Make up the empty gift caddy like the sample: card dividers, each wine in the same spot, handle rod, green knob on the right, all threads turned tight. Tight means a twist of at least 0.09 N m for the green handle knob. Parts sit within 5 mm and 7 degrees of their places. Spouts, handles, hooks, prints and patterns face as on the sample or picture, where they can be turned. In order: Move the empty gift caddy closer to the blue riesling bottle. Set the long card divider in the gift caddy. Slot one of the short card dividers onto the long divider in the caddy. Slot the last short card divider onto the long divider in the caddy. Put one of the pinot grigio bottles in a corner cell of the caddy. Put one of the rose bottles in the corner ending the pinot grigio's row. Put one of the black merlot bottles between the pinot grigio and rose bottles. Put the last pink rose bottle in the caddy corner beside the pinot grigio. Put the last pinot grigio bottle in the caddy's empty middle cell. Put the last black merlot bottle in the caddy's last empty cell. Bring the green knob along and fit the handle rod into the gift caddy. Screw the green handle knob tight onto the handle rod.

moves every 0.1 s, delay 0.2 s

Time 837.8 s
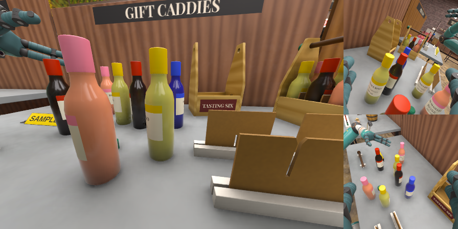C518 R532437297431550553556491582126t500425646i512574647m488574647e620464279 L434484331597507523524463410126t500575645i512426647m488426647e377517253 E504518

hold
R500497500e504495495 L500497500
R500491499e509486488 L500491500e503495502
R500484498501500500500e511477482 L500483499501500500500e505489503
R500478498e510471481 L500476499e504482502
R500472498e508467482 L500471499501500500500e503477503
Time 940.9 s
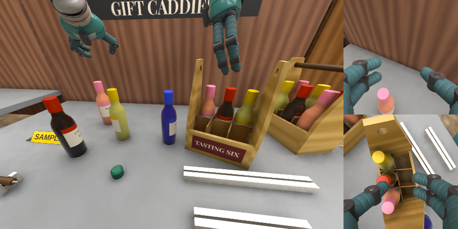C529 R538507322527593476435499424034t500474645i512525646m488525646e574443283 L441507361466550579592500540056t500537645i512464647m488464647e397464278 E502529

R512495469505527502500 L498524485496482497500
R513495469505527503500e538485480 L496518489497487498500
R513496470504527503500e537486477 L495512496498492499500
R513496471501527504500e536491477 L496508501
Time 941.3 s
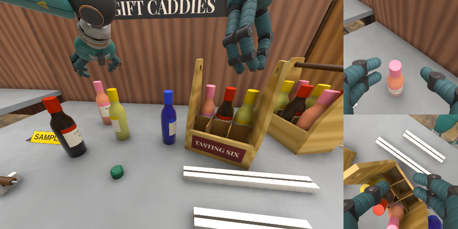C529 R542505308515595474410502456034t500474645i512525646m488525646e590437276 L439518354447557563577500564056t500537645i512464647m488464647e405471283 E502529

R514496471498526504500 L497505501
R514496471495526504500
R514494471492526504500 L500498501
R514495472489526504500
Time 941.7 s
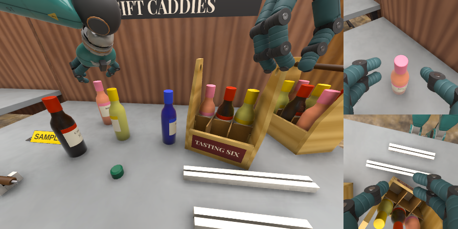C529 R548503295498596471400497494034t500474645i512525646m488525646e605434265 L438521354446557561575501566056t500537645i512464647m488464647e405472284 E502529

R514495477488526505500e526503476
R515492485489526505500e524503475
R517488495490525505500e521504477
R519487505490525506500e518504479
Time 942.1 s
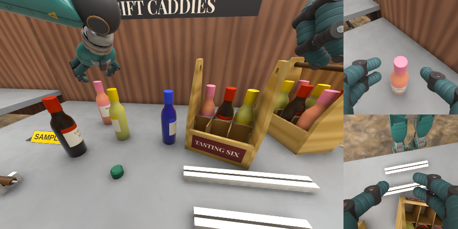C529 R554500285477589461407492535034t500474645i512525646m488525646e617436254 L438521355446557562575501566056t500537645i512464647m488464647e405472283 E502529

R519484513490526507500
R519482518489526507500
R520483519489526508500
R520485520489525509500
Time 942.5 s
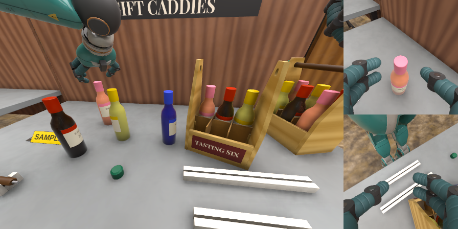C529 R562493290453579461428491569034t500474645i512525646m488525646e624438247 L438521355446557562575501566056t500537645i512464647m488464647e405472283 E502529

R519488522490526509500
R517493524491526508500
R516497525493526508500
R515499526495526508500e510513490
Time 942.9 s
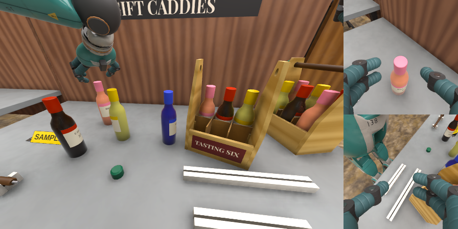C529 R569488299429566474462496592034t500474645i512525646m488525646e628442243 L438521355446557562575501566056t500537645i512464647m488464647e405472283 E502529

R514500527497526508500e512517487
R514501527498526507500e512518485
R513500524500524506500e511515484
R511500519501520505500e508510487
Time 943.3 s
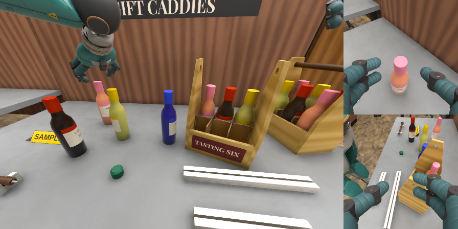C529 R576487312417555501501500600034t500474645i512525646m488525646e632448237 L438521355446557562575501566056t500537645i512464647m488464647e405472283 E502529

R507502513500514503500e505507492
R504499508500508502500e503504494
R502501504500504501500
hold
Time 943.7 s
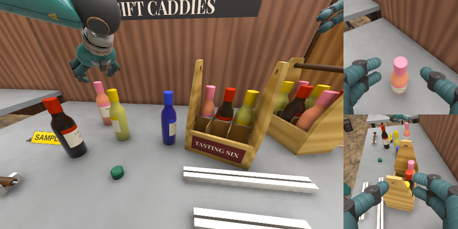C529 R579488319416551520523500597034t500474645i512525646m488525646e635452233 L438521355446557562575501566056t500537645i512464647m488464647e406472283 E502529

hold
hold
L499503502t500496500i500504500m500504500
L497507505500499500500t500495500i500505500m500505500
L495513508i500505500m500505500
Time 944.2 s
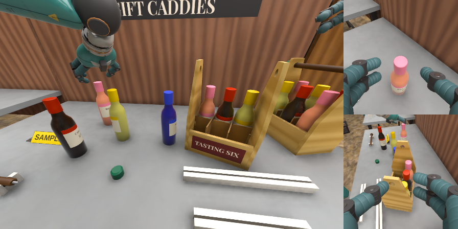C529 R580488319416550521524500597034t500474645i512525646m488525646e635452233 L438521355446557562575501566056t500537645i512464647m488464647e406473283 E502529

L493516510500500499500t500496500i500505500m500505500
L492517510t500496500i500505500m500505500
L492515509500500500500t500496500i500506500m500505500
L494511506t500496500i500506500m500505500
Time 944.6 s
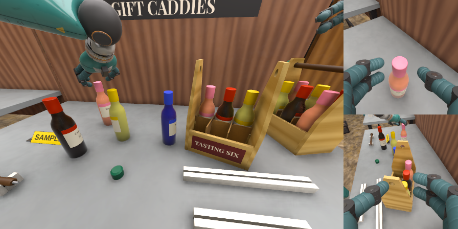C529 R580488319416551521524500597034t500474645i512525646m488525646e635452233 L435527358446558561575500566045t500532645i512470647m488470647e406476283 E502529

L496506504t500496500i500506500m500505500
L498503502t500496500i500506500m500505500
Lt500496500i500506500m500505500
Lt500496500i500506500m500505500
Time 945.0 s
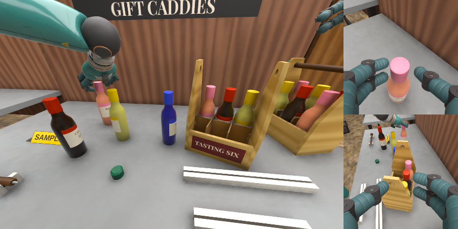C529 R580488319416551521524500597034t500474645i512525646m488525646e635452233 L433531361446558561575500566033t500527645i512477647m488476647e406477283 E502529

Lt500496500i500501499m500505500
Lt500496500m500505500
Lt500496501m500501500
Lt500496499i500506499m500504499
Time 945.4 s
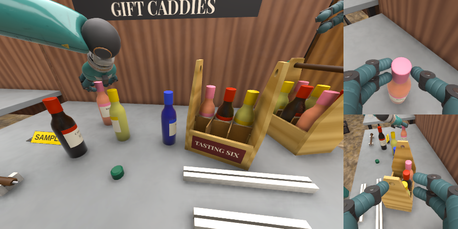C529 R580488319416551521524500597034t500474645i512525646m488525646e635452233 L433531361446558561575500566024t500521645i512479646m488481647e406478283 E502529

Lt500487495i500514496m500513495
Lt500478489i500521492m500520491
Lt500476488i500521492m500521491
L500499500t500476488i500521492m500521492
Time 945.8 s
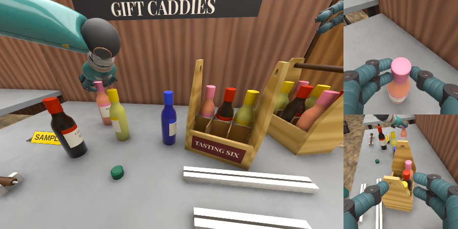C529 R580488319416551521524500597034t500474645i512525646m488525646e635452233 L433531361446558561575500566021t500520645i512482646m488482646e406478283 E502529

L501494500
L502487500500501500500
L505473498501505500500
L510463494501509500500
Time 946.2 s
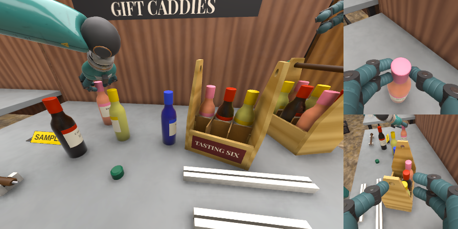C529 R580487319416551521524500597034t500474645i512525646m488525646e635452232 L433529361446558561575501566020t500519645i512482646m488482646e406476283 E502529

L517456491500514500500
L523453489500518500500
R500501500 L525452488500520500500
L526454487500522500500
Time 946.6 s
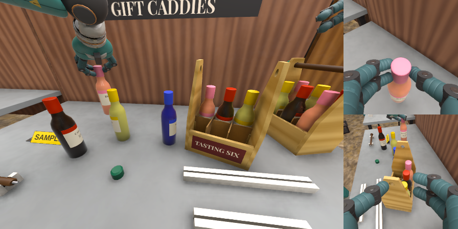C529 R580487319416550521524500597034t500474645i512525646m488525646e635452232 L441512358460558571587500549020t500519645i512482647m488482647e400466280 E502529

L526454487500522500500
L526454487500522500500e488474487
L527457486500522500500e489476487
L529463483500523500500e491482488
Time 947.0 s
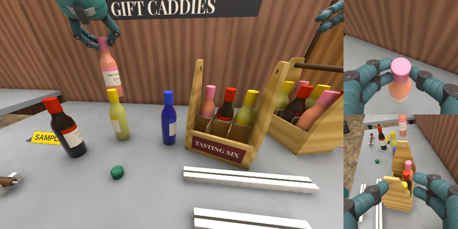C529 R579487319416550521524500597034t500474645i512525646m488525646e635452232 L453492353485558580598500518020t500519645i512482647m488482647e393455274 E502529

L533471479500523500500e493487489
L536481475500522500500e495491492
L539489471500522500500e497495496
L541497469500523500500e499499499
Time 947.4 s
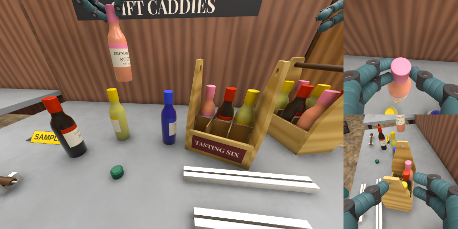C529 R579487319416550521524500597034t500474645i512525646m488525646e635452232 L468479344513558580599500483020t500519645i512482647m488482647e390449270 E502529

L541498468500523500500e501499501
L541496468500522499500e503498502
L542498468500522499500e506500505
L543497470500523500500e510501508
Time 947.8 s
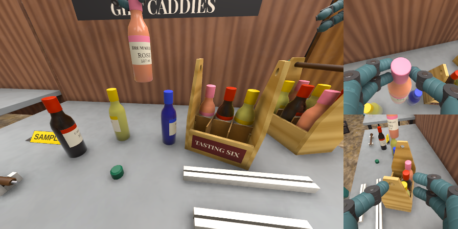C529 R580487319416551521524500597034t500474645i512525646m488525646e635452233 L489478328543558569585500448020t500519645i512482647m488482647e391448270 E502529

L544499474500523500500e514501511
L546500478500522499500e518501514
L548500482500522500500e524503517
L550501485500523500500e528505519
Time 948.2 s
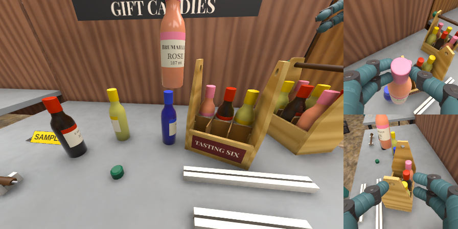C529 R579487319416551521524500597034t500474645i512525646m488525646e635452233 L507478318562558553566500425020t500519645i512482647m488482647e397449275 E502529

L550503489500523499500e531507520
L548509493500522500500e533512520
L545514498500522500500e535518519
L542519502500521499500e536524517
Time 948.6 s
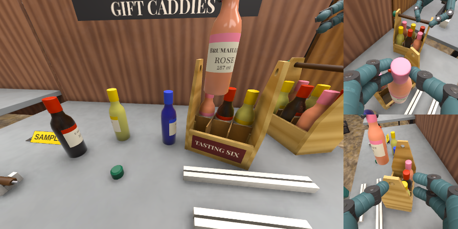C529 R579487319416551521524500597034t500474645i512525646m488525646e635452233 L529481312576558529536499407020t500519645i512482647m488482647e411452284 E502529

L534525505500517499500e532528514
L525523506501513499500e526526509
L514517504501508499500e516519505
L506512501501504500500e507511502
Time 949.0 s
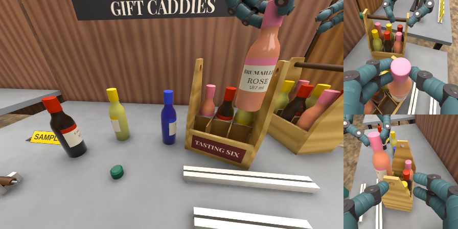C529 R579487319416551521524500597034t500474645i512525646m488525646e635452232 L545491313581558508511499401020t500519645i512482647m488482647e425464290 E502529

L501505499e502504501
hold
L499499500
hold
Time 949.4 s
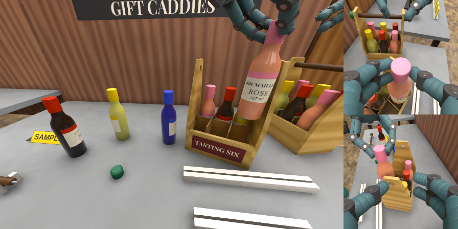C529 R579487319416551521524500597034t500474645i512525646m488525646e635452233 L547494314581558506507500400020t500519645i512482647m488482647e427467291 E502529

hold
L499500499
L500502499
L500505500500501500500
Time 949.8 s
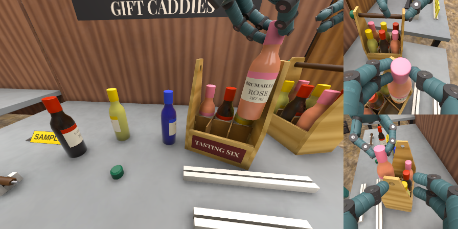C529 R579487319416550521524500597034t500474645i512525646m488525646e635452233 L547495314581558506507500400020t500519645i512482647m488482647e427467291 E502529

L501508500
L501510500500501500500
L501510500
L501510500501501500500
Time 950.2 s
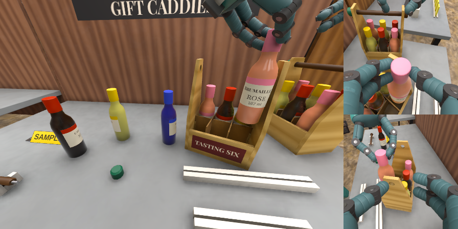C529 R579487319416551521524500597034t500474645i512525646m488525646e635452232 L547499314581558505506500400020t500519645i512482647m488482647e428469291 E502529

L501511499
L501512500500501500500
L500512500
L500512500
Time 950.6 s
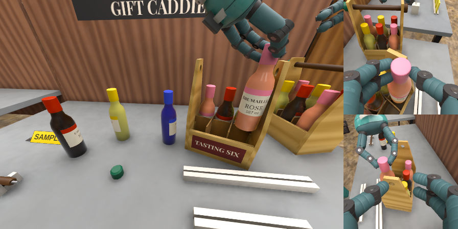C529 R579487319416551521524500597034t500474645i512525646m488525646e635452233 L548504314581558504505500400020t500519645i512482647m488482647e429473291 E502529

L500513499t500477489i500522491m500522490
L500514499
L500516500
L499518500
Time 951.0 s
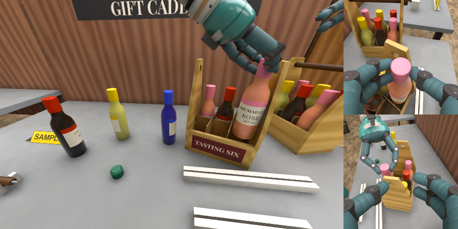C529 R579487319416551521524500597034t500474645i512525646m488525646e635452233 L548511314581558504504500400020t500519645i512482647m488483646e429477291 E502529

L499520500
L499521500
L500521500
L500518500
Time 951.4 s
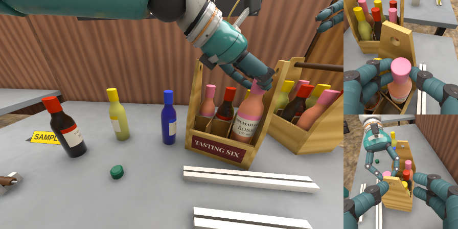C529 R579487319416551521524500597034t500474645i512525646m488525646e635452233 L548520314581558504504500400020t500519645i512482647m488483646e429482290 E502529

L499515499
L499510499
L499506500
L500503500
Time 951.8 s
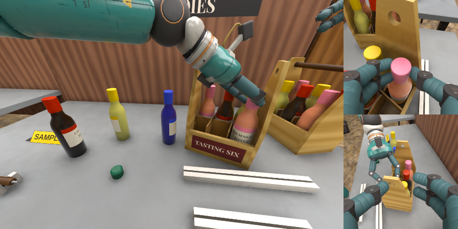C529 R579487319416551521524500597034t500474645i512525646m488525646e635452233 L548528314581558504504500400020t500519645i512482647m488483646e429487290 E502529

L500501500
hold
L499501500
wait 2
L500499500
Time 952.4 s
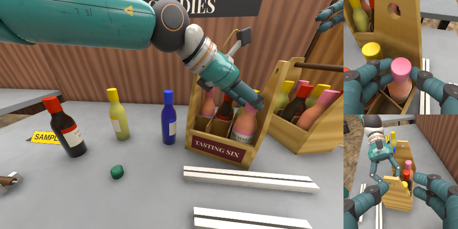C529 R579487319416551521524500597034t500474645i512525646m488525646e635452233 L548529314581558504504500400020t500519645i512482647m488483646e429488289 E502529

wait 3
L500500500t500485494i500513495m500513495
Lt500497499i500502499m500502499
Lt500501500i500499500m500499500
Lt500502500i500498500m500498500
Lt500503500i500497500m500497500
Lt500504500i500494500m500494500
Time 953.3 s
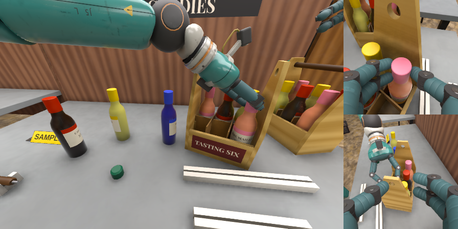C529 R579487319416551521524500597034t500474645i512525646m488525646e635452233 L548528314581558504504500400024t500522645i512481647m488481646e429487289 E502529

Lt500504500i500495500
Lt500504500
L500499500t500501500
L499497500t500499500
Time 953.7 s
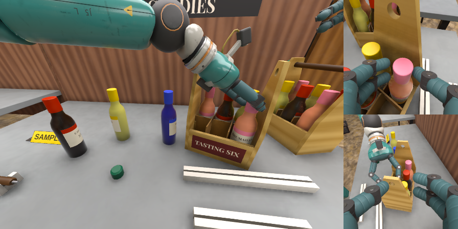C529 R579487319416551521524500597034t500474645i512525646m488525646e635452233 L548529314581558504504500400034t500527645i512475647m488476647e429487289 E502529

L497492500
L495485500
L493480499
L493479499
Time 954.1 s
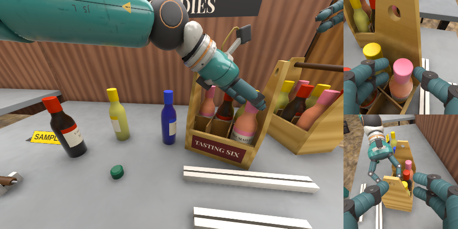C529 R579487319416550521524500597034t500474645i512525646m488525646e635452233 L547526314581558504504500400034t500526645i512475647m488475647e428485290 E502529

L494482499
L496487500
L498492500
hold
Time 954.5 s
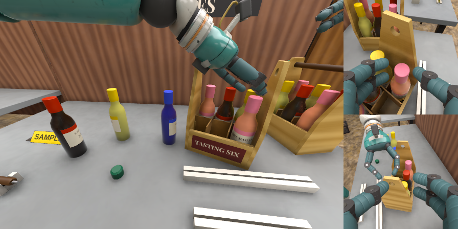C529 R580487319416550521524500597034t500474645i512525646m488525646e635452233 L544517314581558504504500400034t500526645i512475647m488475647e425481290 E502529

hold
hold
L495500496t500507500i500493500m500493500
L489500492t500512500i500489500m500488500
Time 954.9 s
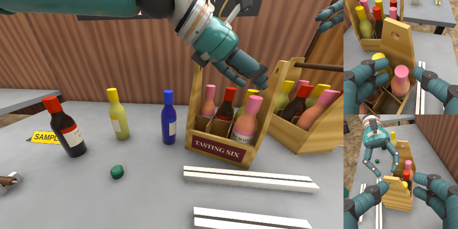C529 R579487319416551521524500597034t500474645i512525646m488525646e635452233 L544516314581558504504500400034t500526645i512475647m488475647e425481290 E502529

L480500488500500501500
L470500486500499501500
L461499490500497502500
L454499497500495503500
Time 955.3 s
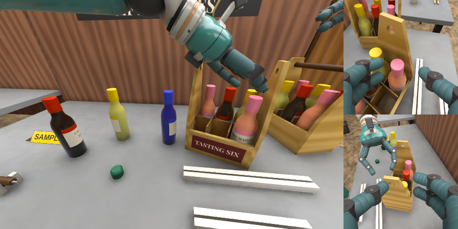C529 R579487319416550521524500597034t500474645i512525646m488525646e635452233 L535516309581559505505500400055t500537645i512465647m488465647e416479287 E502529

L451499506499493503500i500499500e460487481
L449499513499492503500
L449498516499492504500
L449499516499492504500
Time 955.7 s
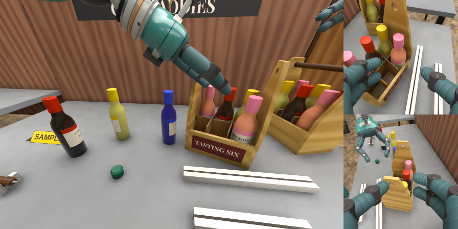C529 R579487319416550521524500597034t500474645i512525646m488525646e635452233 L514516311577562512516501401057t500538645i512464647m488464647e398475279 E502529

L448498517499491505500
L448498516499491505500
L449497516499490506500e478484478
L450498516498490507500e481483479
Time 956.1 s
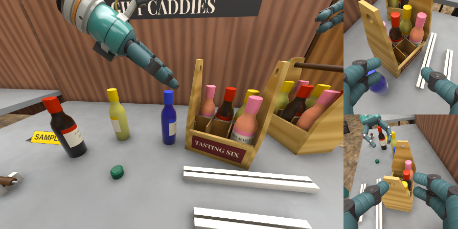C529 R579487319416550521524500597034t500474645i512525646m488525646e635452233 L494516318571567520527500404057t500538645i512464647m488464647e385470269 E502529

L449498517497490508500
L449498517496490508500
L451500517496490507500
L455501517496490507500
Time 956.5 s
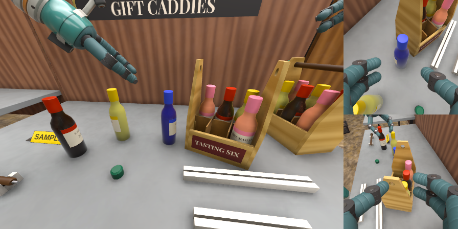C529 R579487319416550521524500597034t500474645i512525646m488525646e635452233 L471515325560575528541501409057t500538645i512464647m488464647e378464260 E502529

L465505515496492506500
L477508512497494504500
L489510508
L497508505500498501500
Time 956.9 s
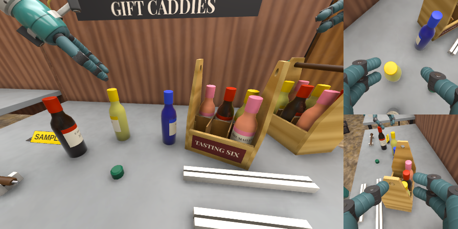C529 R579487319416551521524500597034t500474645i512525646m488525646e635452233 L453516332549581530553500415057t500538645i512464647m488464647e376463257 E502529

L500505503500499501500
hold
hold
hold
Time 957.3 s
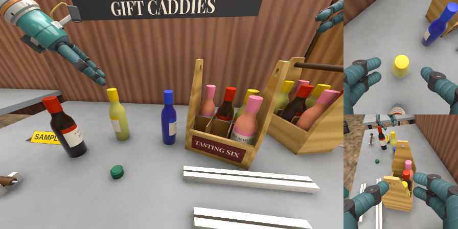C529 R579487319416551521524500597034t500474645i512525646m488525646e635452233 L451519334547583531555500416057t500538645i512464647m488464647e376464258 E502529

L503506500t500495500i500505500m500505500
L507513501
L509519503t500495500i500505500m500505500e505506508
L509520505t500496500i500505500m500505500e506507509
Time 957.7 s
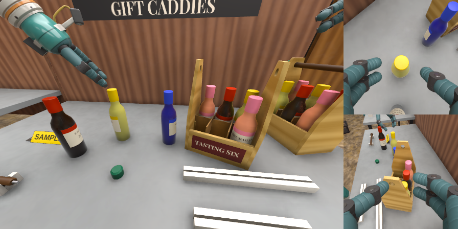C529 R579487319416551521524500597034t500474645i512525646m488525646e635452233 L453522334547583531555500416051t500535645i512467647m488467647e377465259 E502529

L508517505t500496500i500505500m500505500e506508508
L506512504t500496500i500506500m500505500
Lt500496500i500506500m500505500
L500502500t500496500i500506500m500505500
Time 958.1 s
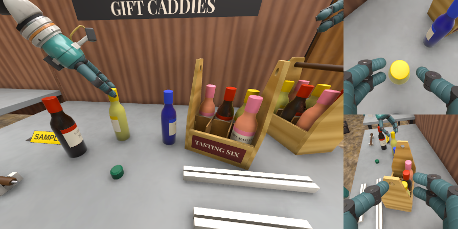C529 R579487319416550521524500597034t500474645i512525646m488525646e635452232 L456529336547582531555500416040t500530645i512473647m488472647e380468263 E502529

Lt500496500i500506500m500505500
Lt500496500i500506500m500505500
Lt500496500i500506500m500505500
Lt500496500i500506500m500505500
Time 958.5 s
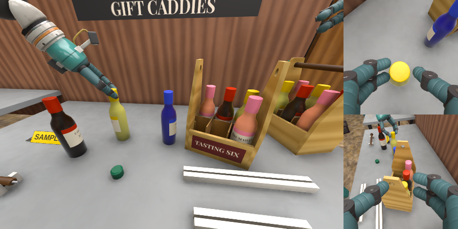C529 R579487319416551521524500597034t500474645i512525646m488525646e635452233 L456530336547583531555500416029t500525645i512480647m488478647e380468263 E502529

Lt500496500i500501499m500505500
Lt500496500m500505500
Lt500492497i500508497m500507497
Lt500483493i500517494m500514494
Lt500482492i500518494m500516494
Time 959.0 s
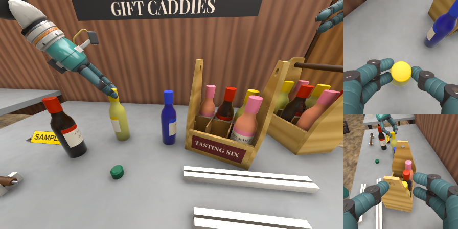C529 R579487319416551521524500597034t500474645i512525646m488525646e635452233 L456530336547583531555500416022t500521645i512482646m488481647e380468263 E502529

Lt500483493i500515495m500514495
L501499500t500482493i500515495m500514495
L501494500t500481492i500516494m500515494
L502488499
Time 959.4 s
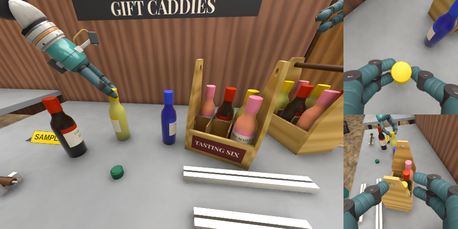C529 R579487319416551521524500597034t500474645i512525646m488525646e635452233 L456530336547583531555500416019t500520645i512485646m488483646e380468263 E502529

L507477498501496499500t500479491i500517493m500516494
L513471495501492500500t500477490i500519492m500518493
L523468489500487500500t500476488i500520491m500519492
L531470483500483500500
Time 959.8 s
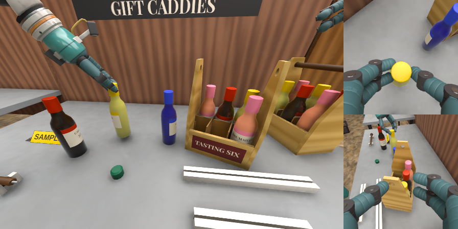C529 R579487319416551521524500597034t500474645i512525646m488525646e635452232 L459522335545582534560500420019t500520645i512485646m488483646e380464263 E502529

L537477476500481500500
L541483472500480500500t500476489
L542486470500479499500
L542486469500478499500
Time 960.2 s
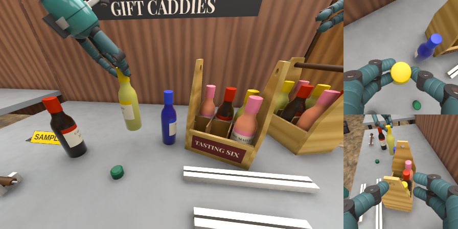C529 R579487319416551521524500597034t500474645i512525646m488525646e635452233 L475512325534583545579501439019t500520644i512485646m488483646e387459269 E502529

L542486469500478499500e551488533
L543486469500478500500e560485533
L543486472500478500500e568485528
L543485478500478499500e571486521
